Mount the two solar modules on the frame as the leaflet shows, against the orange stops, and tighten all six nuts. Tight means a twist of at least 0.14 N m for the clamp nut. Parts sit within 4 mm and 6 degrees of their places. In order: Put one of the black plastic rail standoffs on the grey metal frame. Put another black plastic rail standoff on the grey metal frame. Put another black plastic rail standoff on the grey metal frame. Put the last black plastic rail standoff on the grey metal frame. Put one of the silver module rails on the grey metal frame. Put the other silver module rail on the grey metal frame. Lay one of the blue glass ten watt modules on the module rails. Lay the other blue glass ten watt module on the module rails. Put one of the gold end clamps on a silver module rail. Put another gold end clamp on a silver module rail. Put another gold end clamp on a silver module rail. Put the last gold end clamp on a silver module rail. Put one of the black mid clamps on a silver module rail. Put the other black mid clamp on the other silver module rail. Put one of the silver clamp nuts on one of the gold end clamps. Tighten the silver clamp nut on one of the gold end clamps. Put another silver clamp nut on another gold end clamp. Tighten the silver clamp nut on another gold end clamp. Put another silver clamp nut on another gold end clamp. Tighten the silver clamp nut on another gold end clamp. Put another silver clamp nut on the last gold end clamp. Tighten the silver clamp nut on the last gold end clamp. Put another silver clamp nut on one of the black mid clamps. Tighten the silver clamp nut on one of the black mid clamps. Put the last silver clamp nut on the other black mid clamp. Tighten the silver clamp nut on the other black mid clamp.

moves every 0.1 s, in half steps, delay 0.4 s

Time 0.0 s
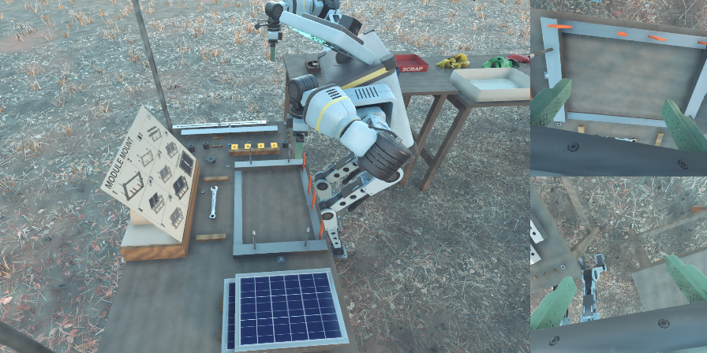C544 R514642628499600501506500600110e585594659 L532654443501600500495500400110e577615383

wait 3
L498502498504498500500
L498504496506496500500
L496506496508494500500
L496506496508494500500e510518493
L494508496512494499500
L494510496514494499500e514530491
L492514496516492499500e510536493
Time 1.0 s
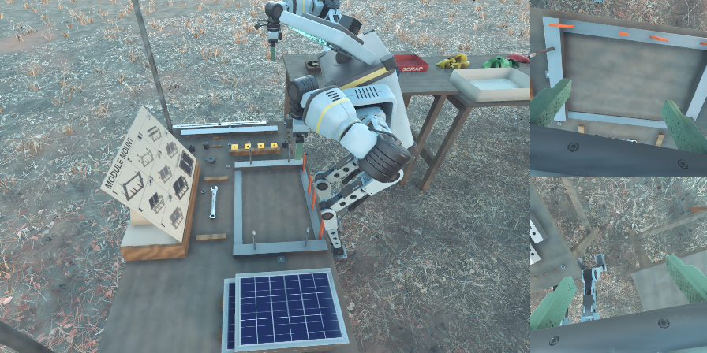C544 R514642628499600501506500600110e585594659 L532654443501600502496502400110e578617382

L490514501516492499500e504542494
L488516505518494499500e502550494
L484518507520496499500e502552496
Re500500500 L483520511522496499500e494558498
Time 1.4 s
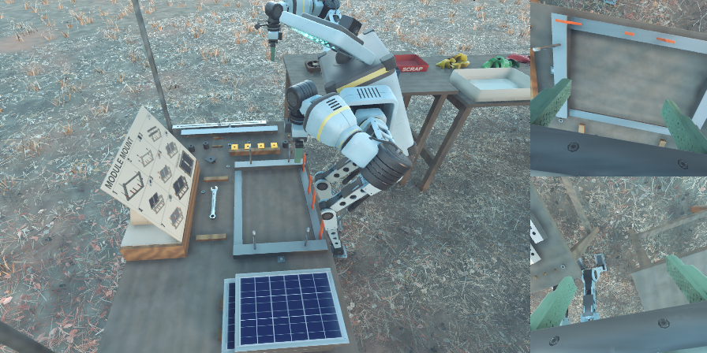C544 R514642628499600500506500600110e585594659 L530656442501599511501511401110e580622381

L481522519524496497500e484564503
L478520527524500499500e480562505
L476522533524502497500e473562510
L474520542524506497500e461564516
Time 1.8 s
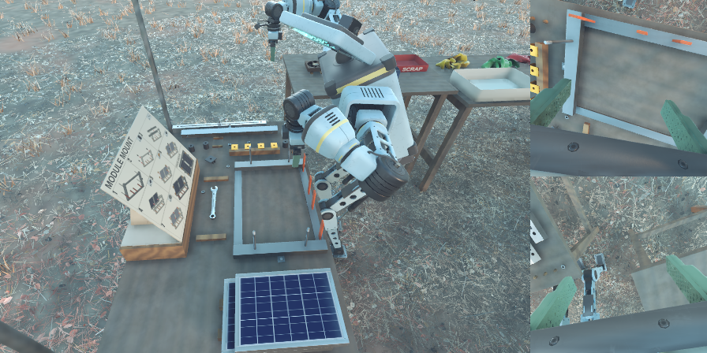C544 R514642628499600500506500600110e585594659 L528659443501597525505525403110e580632380

L473518550524508497500
L473518560522512497500
L474514568520514497500e440548532
L475510578518516497500e432538536
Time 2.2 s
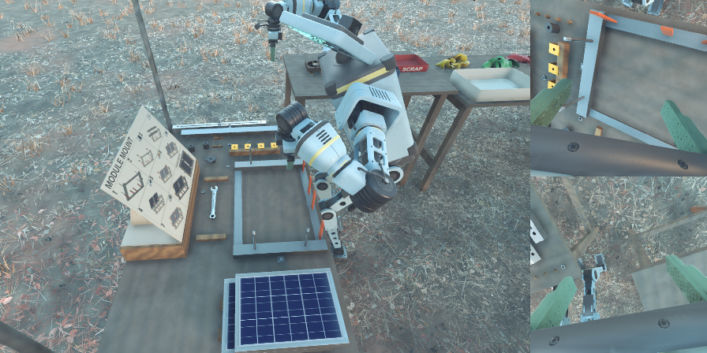C544 R514642628499600501506500600110e585594659 L523664448503591541507541409110e576646381

L477506584516518497500e428530540
L481504587512522499500e423524547
L483500591508524500500e421512551
L489498593504526500500e419500555
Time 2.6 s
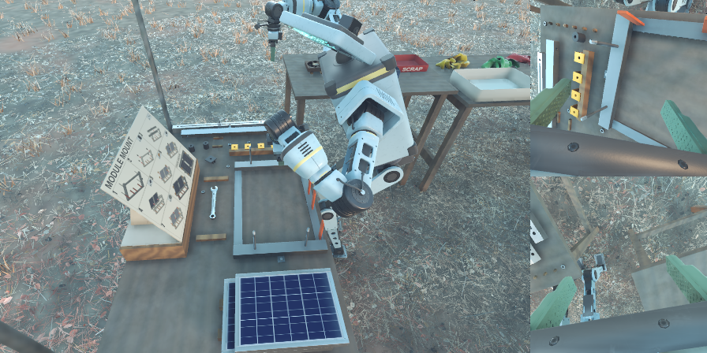C544 R514642628499600501506499600110e585593659 L518668461510583555501555417110e564658387

L496496594500526502500e419490559
L500498594496526504500e422482563
L505498590494526506500e426472566
L509500584490526507500e432462564
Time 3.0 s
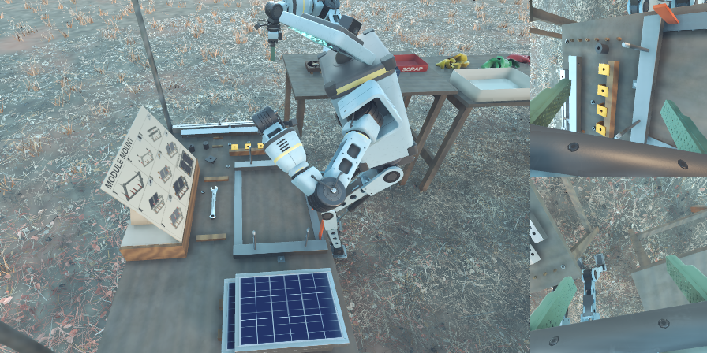C544 R514642628499600501506499600110e585594659 L513668479521578560489562423110e548663397

L513504577486526507500e438456564
L512506571483524509500e442446568
L512508563481522511500e450442565
L511510553481520513500e459440560
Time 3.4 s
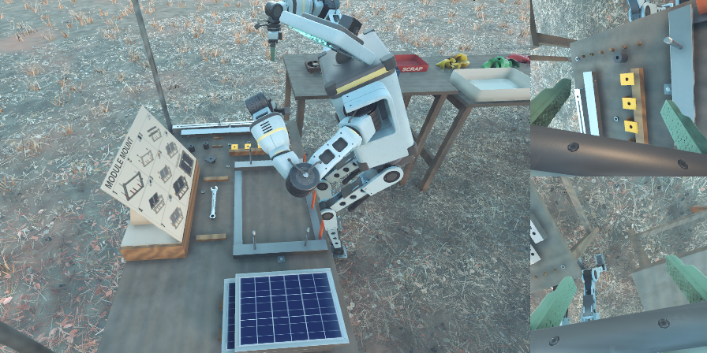C544 R514642628499600501506499600110e585593659 L513668499530580553472560425110e531659410

L511514543481518513500e467440560
L508514536479516513500e473438558
L506516530479514515500e479440555
L501514524479512515500e485442551
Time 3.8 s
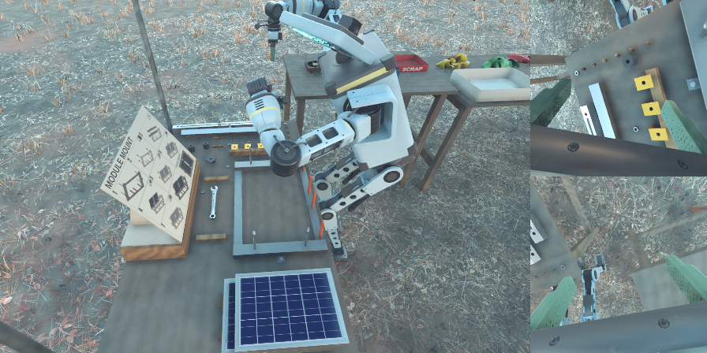C544 R514642628499600501506499600110e585594659 L516669515533587536454548425110e518648425

L497514516479510515500e489448551
L495514510481508513500e494450540
L494512506483506513500e498452534
L492510504485506513500e498458532
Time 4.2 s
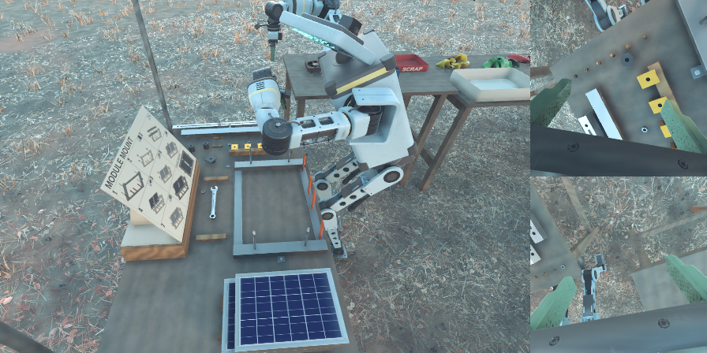C544 R514642628499600501506499600110e585594659 L518673523527595518441531425110e512635437

L492508502487504511500e500470530
L494506502488502509500e501474524
L494504500492502506500
L496504500494502504500e503484510
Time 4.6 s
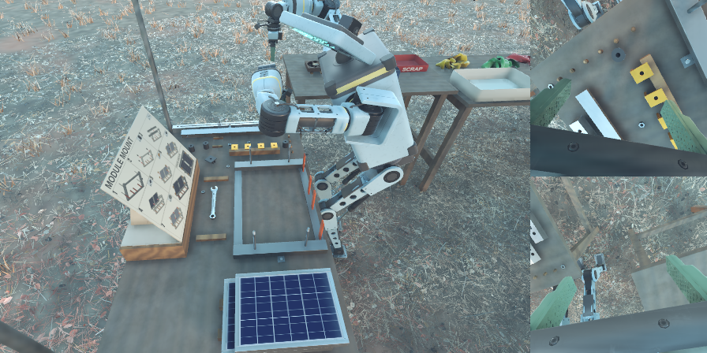C544 R514642628499600501506499600110e585594659 L517676525518598502434513426110e510624447

L496500498
L500500500498500502500
L500498500
hold
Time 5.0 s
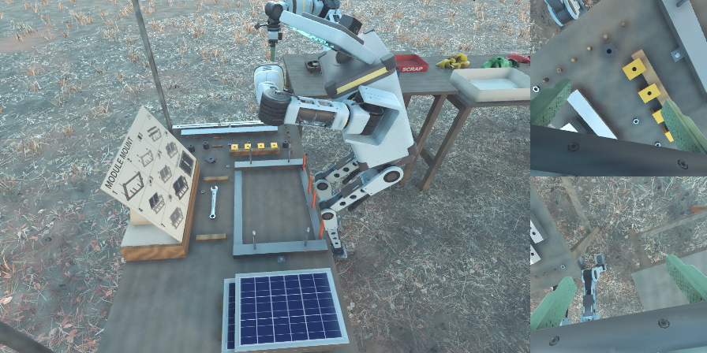C544 R514643628499600501506500600110e585594659 L516677526511599493432502427110e510619452

hold
L510518499500500500460
L522536499500500500460
L536556500500500500460
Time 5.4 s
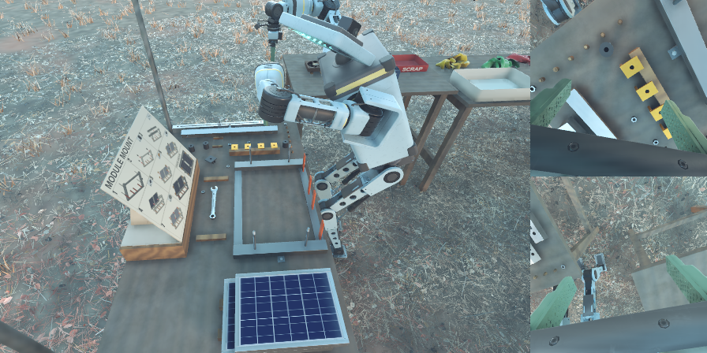C544 R514642628499600501506500600110e585594659 L515677525509599491431500427110e511617453

L544570499500500500460
L544572497500500500471
L538566498
L524550499e496522506
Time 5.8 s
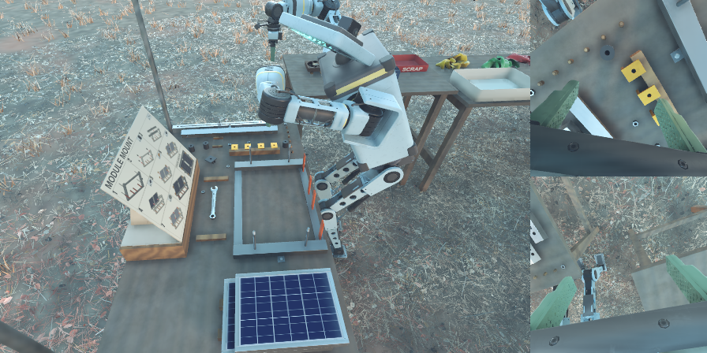C544 R514642628499600501506500600110e585594659 L517681525509599491431500427086e510619453

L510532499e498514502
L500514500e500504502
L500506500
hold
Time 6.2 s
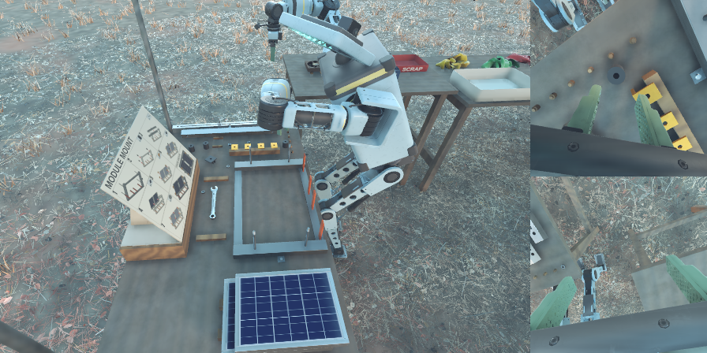C544 R514642628499600501506500600110e585594659 L526696525509599491431500427042e509626455

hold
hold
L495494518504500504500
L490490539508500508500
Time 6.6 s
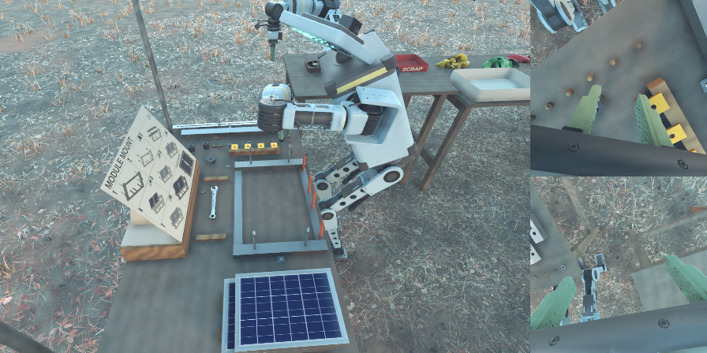C544 R514642628499600501506500600110e585593659 L528700525509599492431500427042e509628455

L485486557511498511500
L486488561511498511500
L491500545508498508500
L495514518
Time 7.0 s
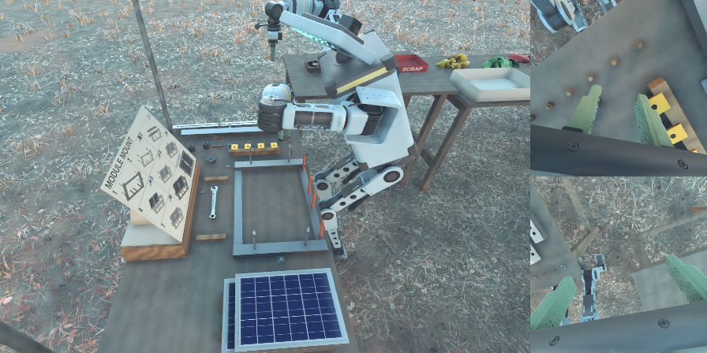C544 R514642628499600501506500600110e585593659 L527700526508599493431500427042e509628456

L498512504
L500504500
hold
hold
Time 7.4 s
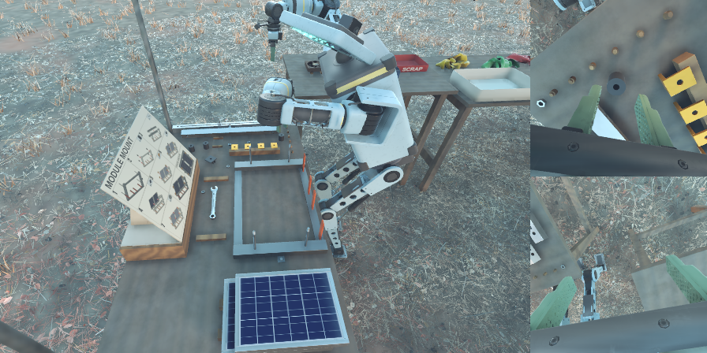C544 R514642628499600501506500600110e585593659 L525698537501600500432500427042e508627463

L500520500498506502500
L500538500498512502500
L502540500498510500500
L500532500498506500500
L500524500
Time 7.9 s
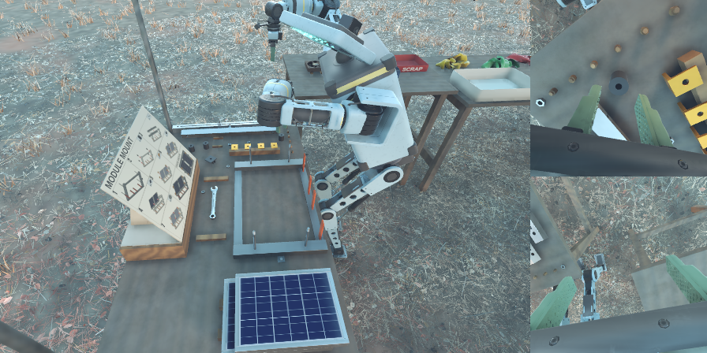C544 R514642628499600501506500600110e585593659 L524699538501600500432501426042e508628463

L500520500
L500512500
hold
hold
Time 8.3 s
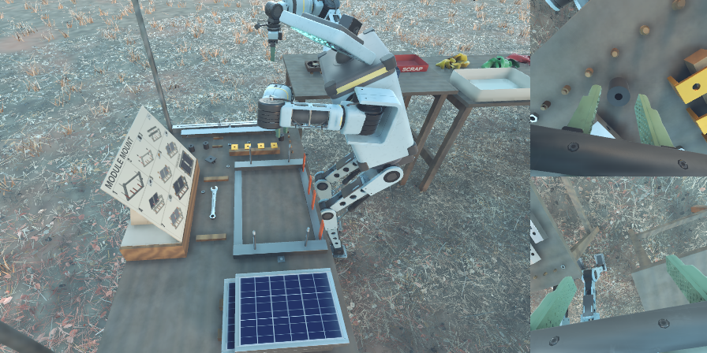C544 R514642628499600501506500600110e585593659 L525707538500600499428499431042e508633465

L500500500500500500460
L500500500500500500460
L500500500500500500460
L500500500500500500472
hold
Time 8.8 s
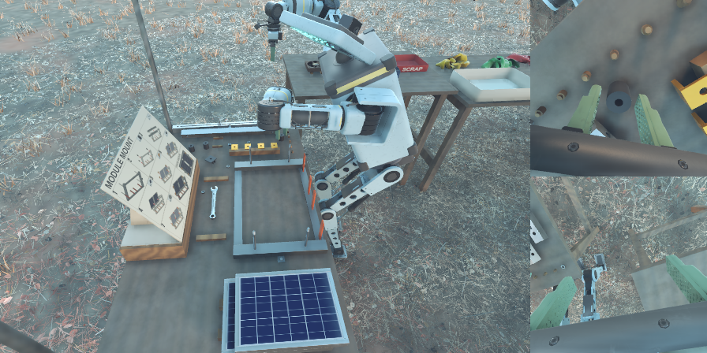C544 R514642628499600501506500600110e585593659 L525710538500600499427499431042e508634466

hold
hold
hold
L500472500e500476494
L500442496e501460490
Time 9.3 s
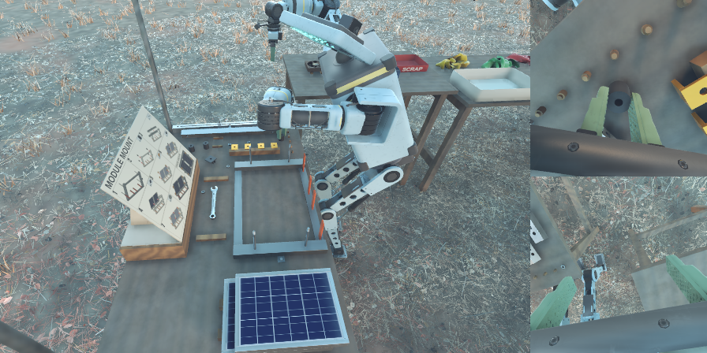C544 R514642628499600501506500600110e585593659 L525710538500600499427499431025e508634466

L503422476500496500500e504448470
L505416452502492500500
L508424425502488500500
L511436409500486500500
L512444403498486498500
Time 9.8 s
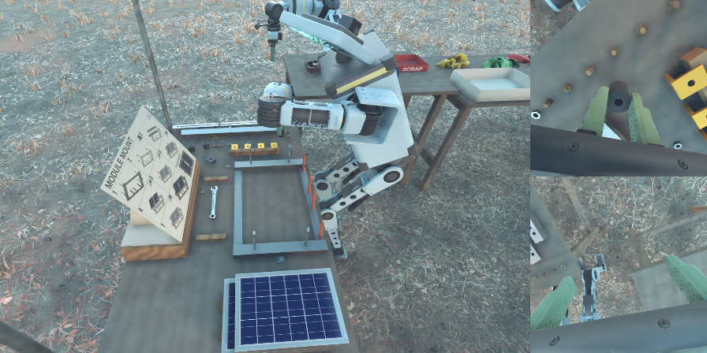C544 R514642628499600500506500600110e585594659 L525702537500600499428499431025e508630465

L512444401498486498500
L510446401500486500500e544472395
L510448399500488500500e554476395
L512456397498486498500e562484390
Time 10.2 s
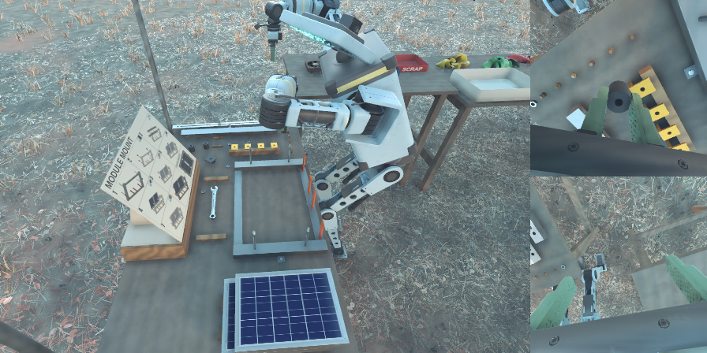C544 R514642628499600500506500600110e585593659 L526686521500600500434500425025e511620448

L510470405500484498500e564496402
L508494433500488500500
L504512464498494500500
L501516488
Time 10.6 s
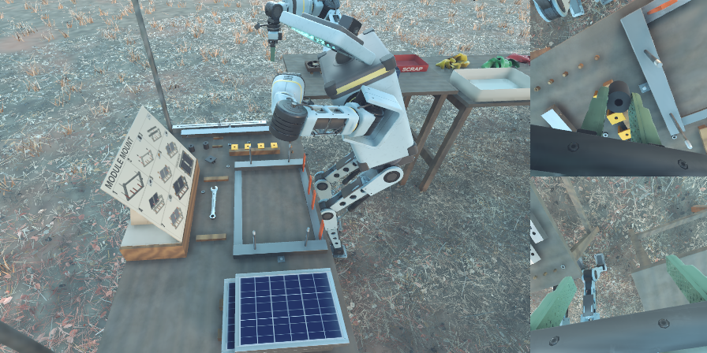C544 R514642628499600500506500600110e585594659 L529675499500600500442500419025e520615425

L498506498
hold
hold
L500500500
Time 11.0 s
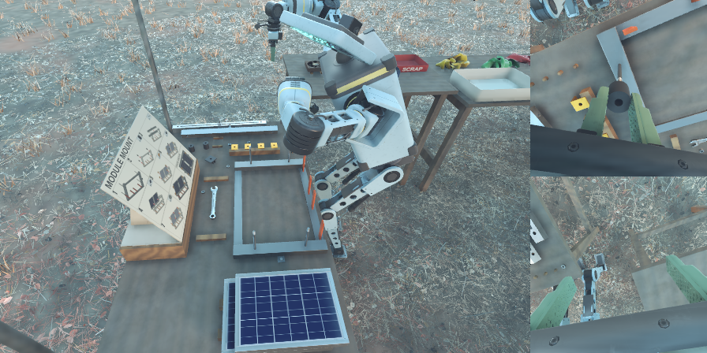C544 R514642628499600500506500600110e585594659 L530674487500600500448500415025e530616410

L500504500
L500508500
L502510500
L502510500
L502510500
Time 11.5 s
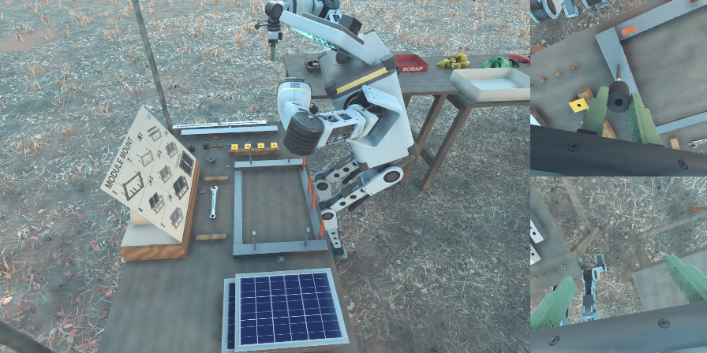C544 R514642628499600501506500600110e585593659 L530674487500600499448500415025e530616410

L500510500
L500510500
L500510500
L502510500
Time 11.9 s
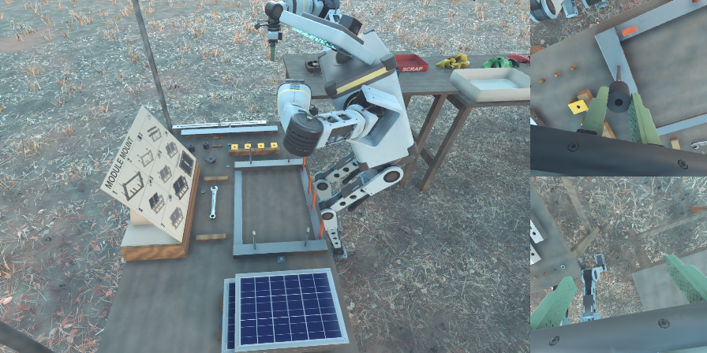C544 R514642628499600501506500600110e585593659 L530676487500600499448500415025e529617410

L500510500
L500510500
L500510500
hold
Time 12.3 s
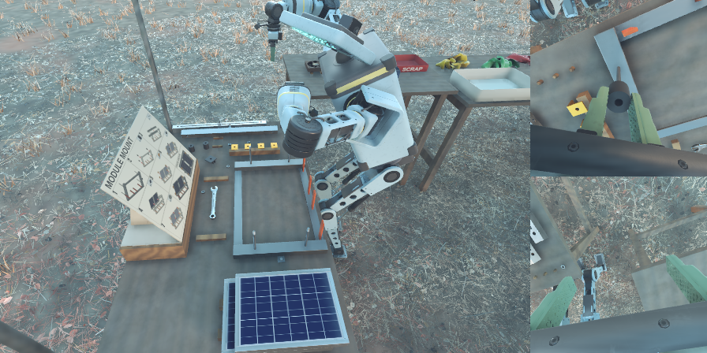C544 R514642628499600501506500600110e585593659 L530678487500600499448500415025e529618410

L500502500
hold
hold
L500518500
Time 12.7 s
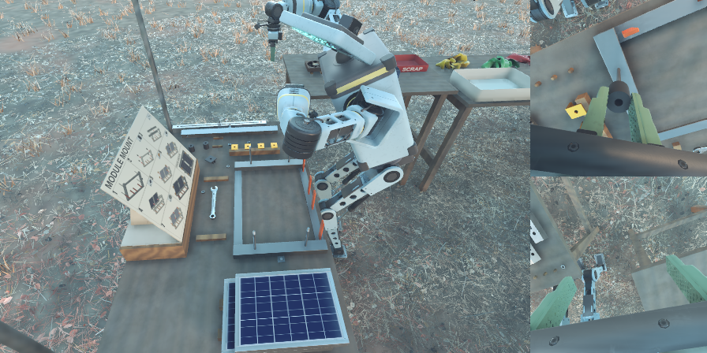C544 R514642628499600501506500600110e585593659 L531681487500600500448500415025e529620410

L498540500e494516502
L498552498
L500556500
L500558500
L500558500
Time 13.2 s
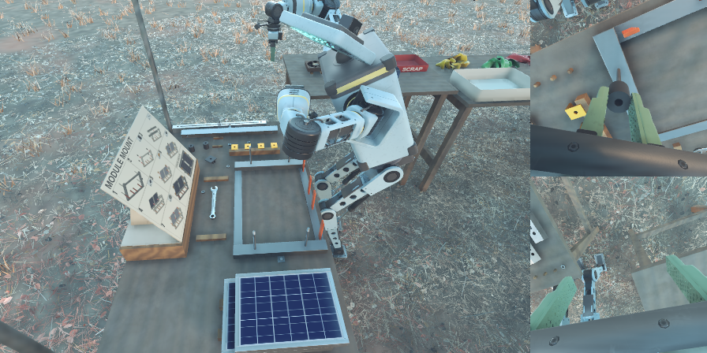C544 R514642628499600501506500600110e585593659 L531682487500600500448500415025e528621410

L500548498
L500538498
L500528500e496510506
L500516500
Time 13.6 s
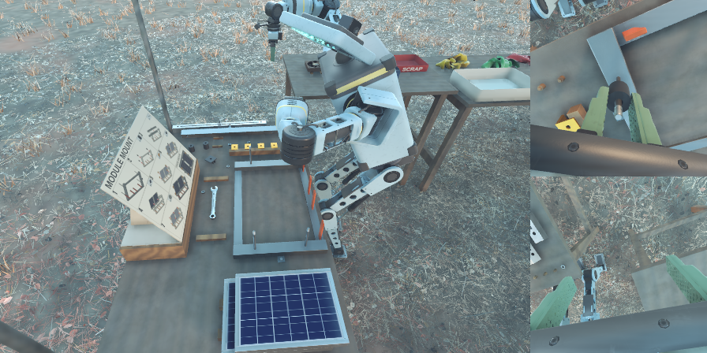C544 R514642628499600501506500600110e585594659 L530694487500600500448500415025e526627411

L498506500
L500504500
hold
hold
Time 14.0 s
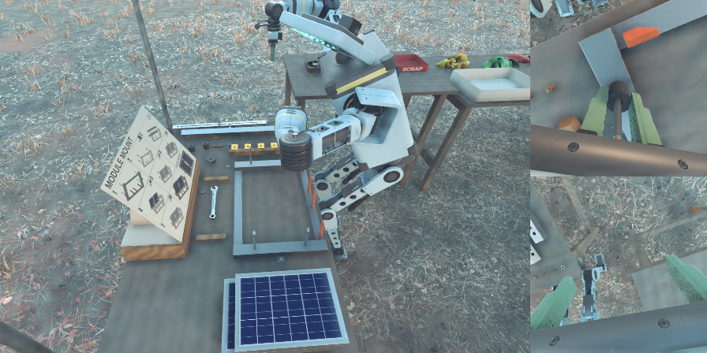C544 R514642628499600501506500600110e585594659 L531703487500600500448500415025e526632411

L500500500
hold
hold
hold
L500500500500500500517
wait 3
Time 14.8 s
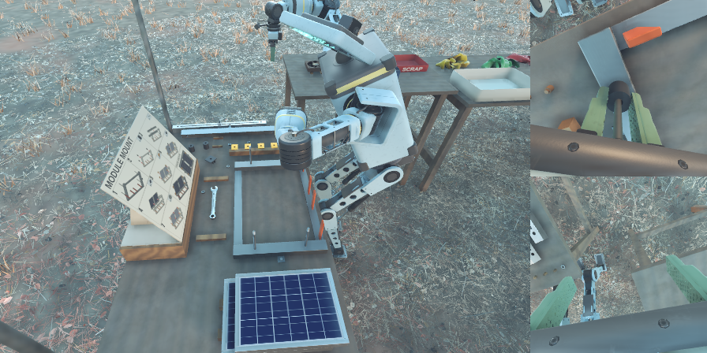C544 R514642628499600501506500600110e585594659 L530703487500600500448500415025e525632411

L500492500
L500470500
L500442498
L500414496
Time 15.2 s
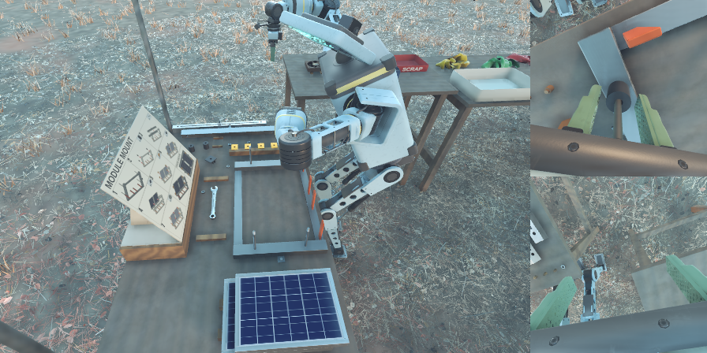C544 R514642628499600501506500600110e585594659 L530703487500600500448500415042e525632411

L497402486500498500500e527444480
L490402467500494500500e544446465
L483414443500492500500
L475434423500488500500
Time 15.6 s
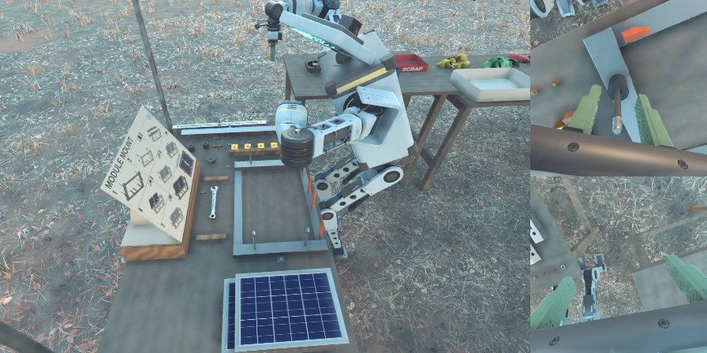C544 R514642628499600500506500600110e585594659 L530695486500600500448500415042e526629411

L473448411500484500500
L470456406500484498500
L470460406500486500500
L471464408500486500500
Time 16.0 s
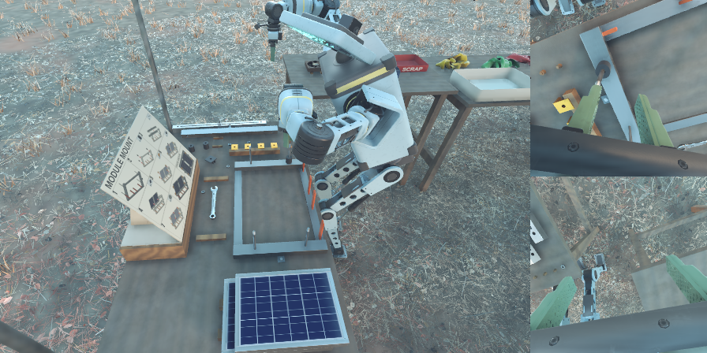C544 R514642628499600500506500600110e585593659 L528675478500600500452500412042e536619403

L473468419498486500500
L481478441498490500500
L488486467498494500500
L495494486
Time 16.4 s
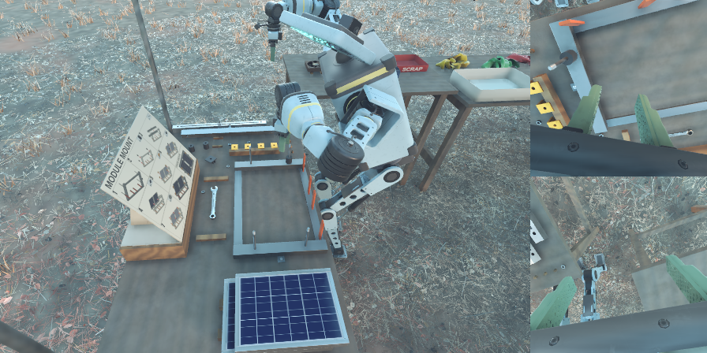C544 R514642628499600500506500600110e585594659 L521666458500600501462501408042e553622390

Le504492500
hold
hold
hold
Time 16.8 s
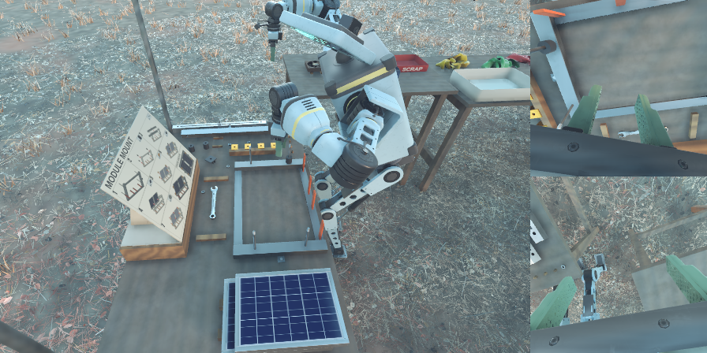C544 R514642628499600500506500600110e585594659 L517661447500600500468500405042e561625386

B500501501
B501503504
B502507508
B503511514
B504516519
